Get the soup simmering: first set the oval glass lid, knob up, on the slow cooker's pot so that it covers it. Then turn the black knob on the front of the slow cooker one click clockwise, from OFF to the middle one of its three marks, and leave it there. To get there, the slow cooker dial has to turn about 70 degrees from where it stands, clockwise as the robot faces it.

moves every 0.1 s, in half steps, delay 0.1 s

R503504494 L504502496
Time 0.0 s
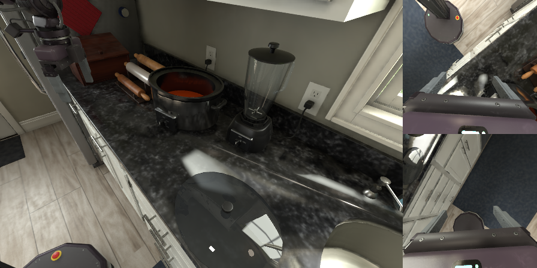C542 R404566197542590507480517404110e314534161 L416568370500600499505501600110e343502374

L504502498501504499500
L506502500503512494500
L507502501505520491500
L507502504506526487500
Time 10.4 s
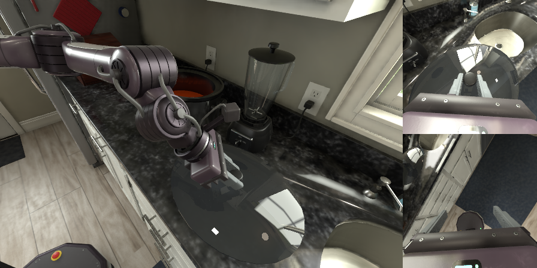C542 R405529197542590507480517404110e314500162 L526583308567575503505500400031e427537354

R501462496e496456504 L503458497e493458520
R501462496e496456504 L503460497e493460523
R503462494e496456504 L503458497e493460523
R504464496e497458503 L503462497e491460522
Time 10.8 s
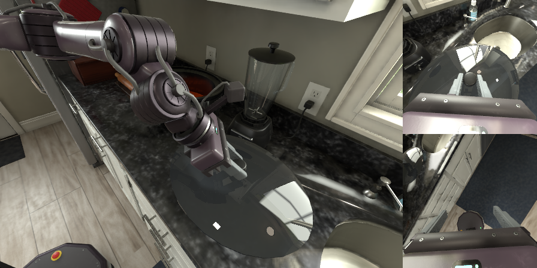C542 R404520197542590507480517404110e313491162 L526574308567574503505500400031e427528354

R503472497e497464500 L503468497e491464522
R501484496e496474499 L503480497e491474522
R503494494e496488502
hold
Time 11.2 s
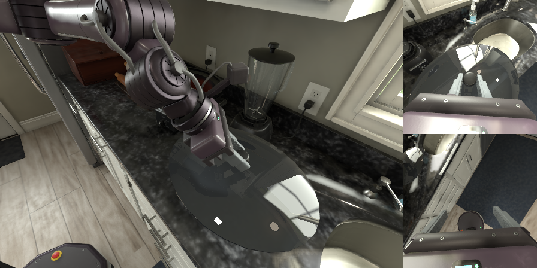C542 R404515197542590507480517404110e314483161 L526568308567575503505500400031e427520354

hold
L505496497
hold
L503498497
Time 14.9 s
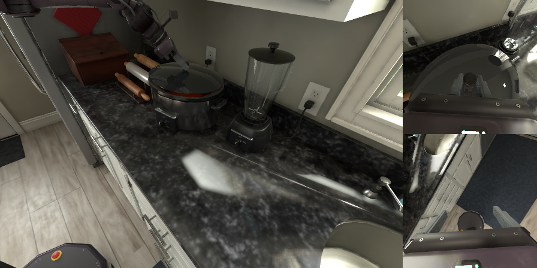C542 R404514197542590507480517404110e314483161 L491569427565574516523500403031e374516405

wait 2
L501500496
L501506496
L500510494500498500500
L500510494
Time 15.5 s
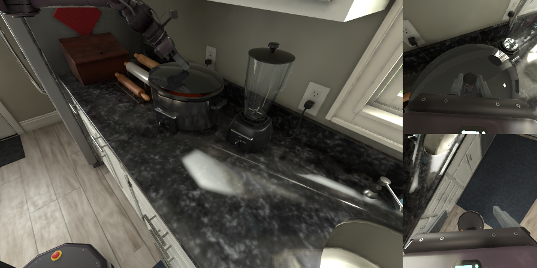C542 R404514197542590507480517404110e314483161 L491570427565574516523500403031e374516405

L501508496
L501510496
L501510496
L501510496
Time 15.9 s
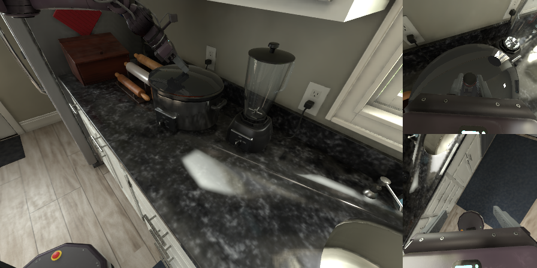C542 R404514197542590507480517404110e314483161 L491572427565574516524500403031e374516405

L503508497
L503508497
L500510497
R503506494 L501498496
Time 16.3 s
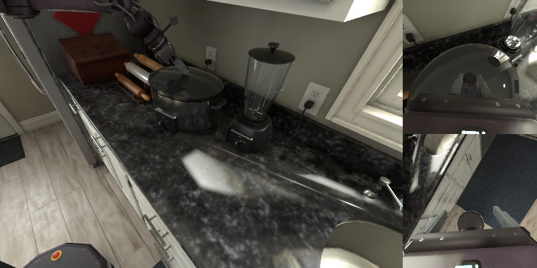C542 R404514197543590507480517404110e314483161 L491573426565574516524500403031e374517405

hold
R504502496 L503498497
hold
hold
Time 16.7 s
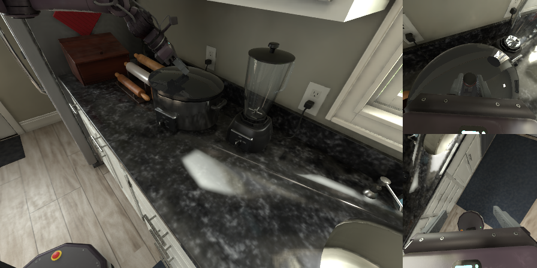C542 R404515197542590507480517404110e314483161 L491573426565574516524500403031e374517405

hold
L503500497500498500521
hold
L503500497500500500500
hold
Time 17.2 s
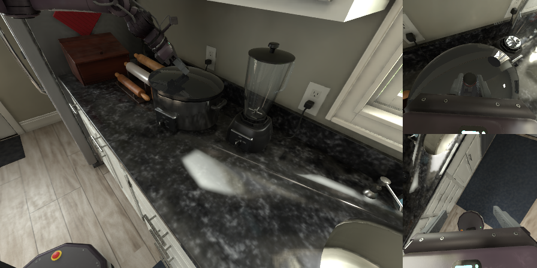C542 R404515197542590507480517404110e314483161 L491573427565574517525500403031e374517405

hold
hold
L493502493
L471492487
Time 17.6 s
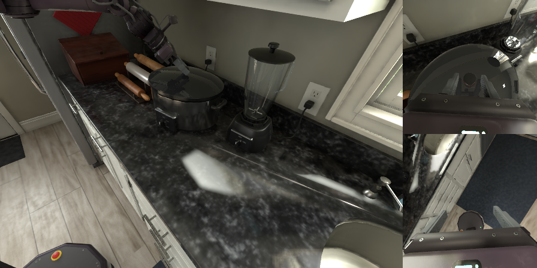C542 R404515197543590507480517404110e314483161 L491573427565574516524500403052e374517405

L455484476498496496500
L447484455495488490500
L448490435492482488500
L456496423489476482500
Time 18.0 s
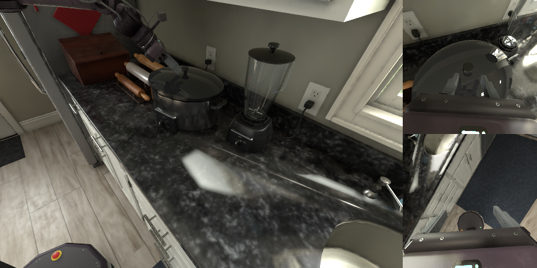C542 R404515197542590507480517404110e314483161 L482570421567572518528498404052e363512407

L462502420489474479500
L466502421489474479500
L466506424486474480500
L466514427486472480500
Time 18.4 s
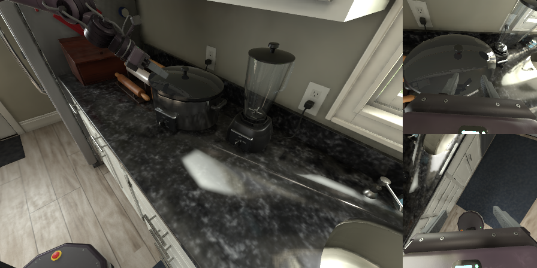C542 R404515197542590507480517404110e314483161 L471569405573563526545484412052e353508407

L468526437489472479500
L473542443489474479500
L479558457489476479500
L487574472490476481500
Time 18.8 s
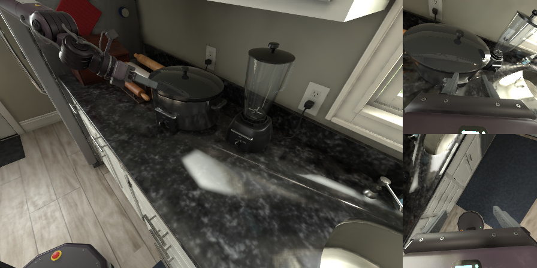C542 R404515197543590507480517404110e314483161 L463574391576554536558468425052e353508407

L491584484491476484500
L493592493491478484500
L496596499492480482500
L496594502493482483500
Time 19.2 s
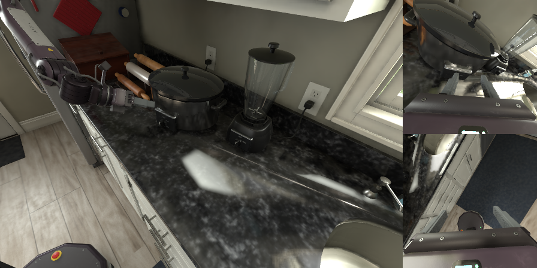C542 R404515197543590507480517404110e314483161 L460592387575547545565454439052e364517407

L496584502493482483500e544560481
L499562499495486488500e532544483
L503538497497492492500e515526489
L500522497498496496500
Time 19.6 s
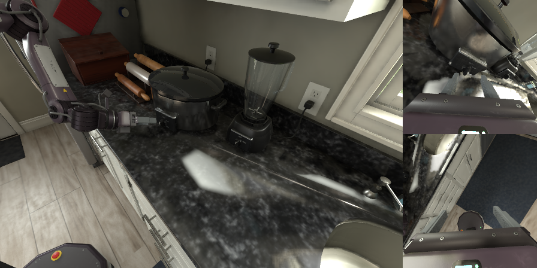C542 R404515197543590507480517404110e314483161 L459610388574542552567444450052e375532402

L503506497
hold
hold
L516510509500498500500
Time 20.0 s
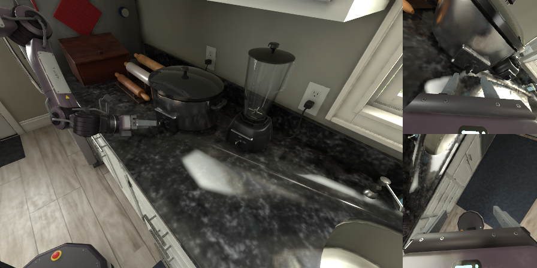C542 R404515197543590507480517404110e314483161 L459612388574541553566443452052e377535401

L531520522500496500500
L537522525
L535522524500498503500
L528518520
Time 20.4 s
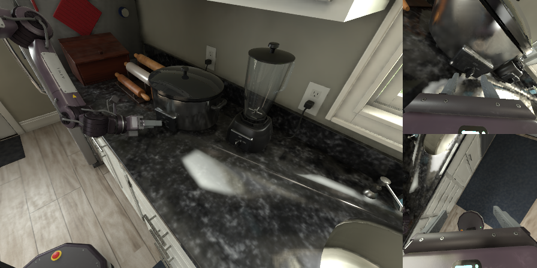C542 R404515197543590507480517404110e314483161 L464615392573541555567442453052e377536400

L522514514500500500500
L513510506
hold
hold
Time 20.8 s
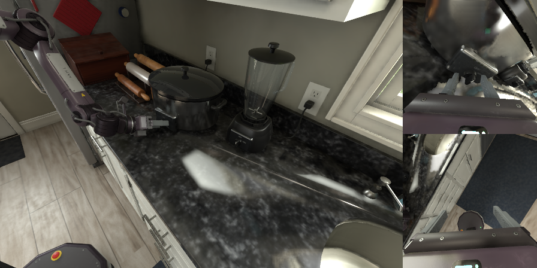C542 R404515197543590507480517404110e314483161 L469618396573541555568443454052e378537400

L503502497500500500460
L503502497500500500460
L501502499500500500460
hold
L503502497500500500460
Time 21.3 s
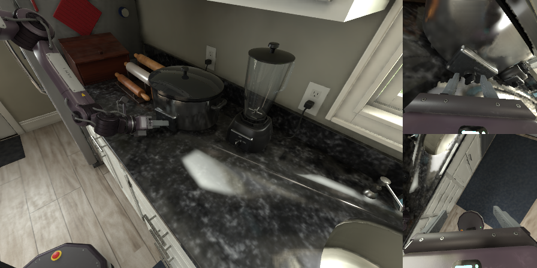C542 R404515197543590507480517404110e314483161 L469618396573541555568443454042e378536400

L503502497500500500465
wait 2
L501502496501500501500
L501502496506500508500
L500504497511500518500
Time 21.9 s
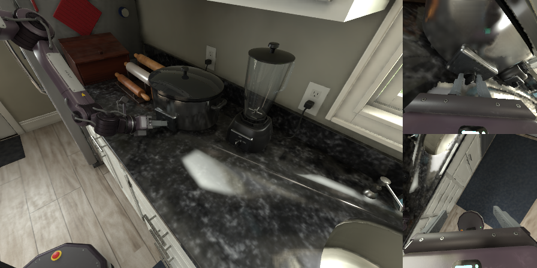C542 R404515197543590507480517404110e314483161 L469618396573541555568443454029e378536400

L500504497517500526500
L500504497521500530500
L500504497522500533500
L500504497522500533500
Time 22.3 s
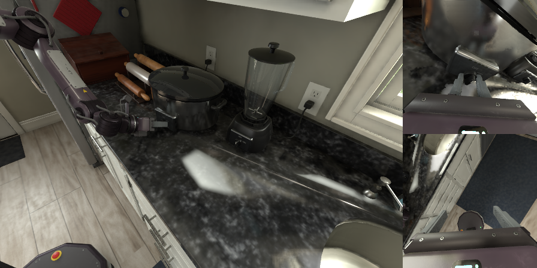C542 R404515197543590507480517404110e314483161 L468618396565546560576462448029e379536400

L500504497520500531500
L500502497520500531500
L500502497522500533500
L499502499522500533500
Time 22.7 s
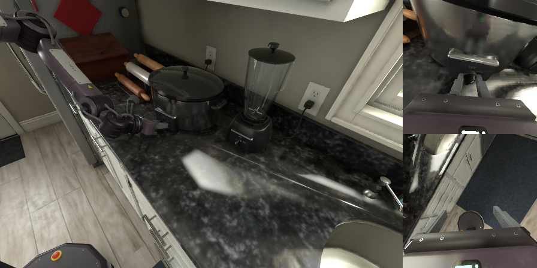C542 R404515197543590507480517404110e314483161 L468618397553550568582490443029e381538398

L500502497523498531500
L500502497523498531500
L500502497520500531500
L500502497520500531500
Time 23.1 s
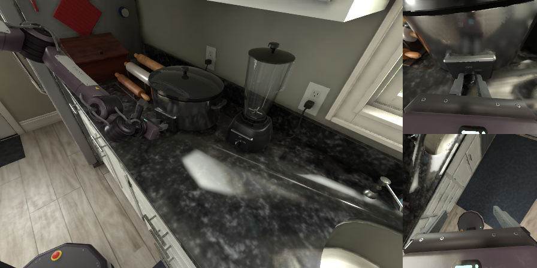C542 R404515197543590507480517404110e314483161 L468618397541549577581520444029e383545394

L499502499523500531500
L499502499521500530500
L500502497518498527500
L500502497515498522500
